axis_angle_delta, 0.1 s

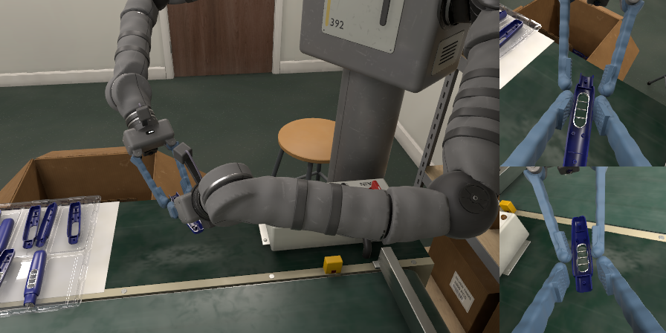R 507 -115 91, 13 79 -60, 99 -17 -1, 36. L 514 -76 91, -14 -75 -65, -98 18 0, 25. Camera 866 485 657, -56 -59 -58, -73 69 1

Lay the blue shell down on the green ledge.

right position: 0.1 0.0 0.3; rotation: -1.00 -0.04 0.06 0.7
left position: 0.0 0.0 0.0; gripper: 0.0
